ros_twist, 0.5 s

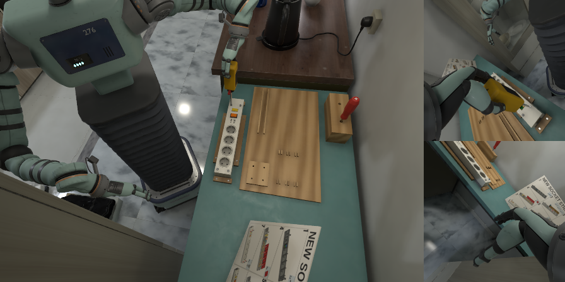R 439 -50 109, 0 0 -100, 47 88 0, 81, tips 13 -10 103, 18 89 104, 3 90 105. L 196 407 243, 0 0 -100, -69 72 0, 37, tips 8 -15 104, 18 -65 105, 4 -64 105. Base. Camera 769 163 819, -50 12 -86, 38 92 -9

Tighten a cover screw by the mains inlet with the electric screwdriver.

right_twist: {linear: {x: 0.000, y: -0.001, z: 0.000}, angular: {x: 0.00, y: 0.00, z: 0.00}}
right_gripper: {position: 0.081}
right_thumb: {thumb_x: 0.000, thumb_y: 0.000, thumb_z: 0.000}
right_index: {index_x: 0.000, index_y: 0.000, index_z: 0.000}
right_middle: {middle_x: 0.000, middle_y: 0.000, middle_z: 0.000}
left_twist: {linear: {x: -0.001, y: 0.000, z: 0.006}, angular: {x: 0.00, y: 0.00, z: 0.06}}
left_gripper: {position: 0.022}
left_thumb: {thumb_x: 0.007, thumb_y: 0.002, thumb_z: 0.002}
left_index: {index_x: 0.002, index_y: -0.004, index_z: 0.002}
left_middle: {middle_x: 0.000, middle_y: 0.000, middle_z: 0.000}
cmd_vel: {linear: {x: 0.000, y: 0.000}, angular: {z: 0.000}}
